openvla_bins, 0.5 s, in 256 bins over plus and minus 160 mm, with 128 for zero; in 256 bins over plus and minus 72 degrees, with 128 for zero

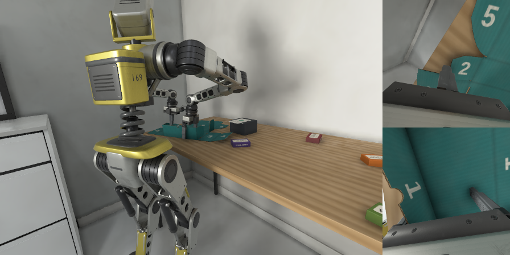R -10 40 1082, -8 94 33, 53 -24 82, 109. L -143 -33 1315, -3 95 31, 87 18 -47, 0. Base. Camera 326, -6 -97 -25

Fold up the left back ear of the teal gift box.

128 128 128 128 128 128 255 154 102 105 121 131 116 0 128 128 128
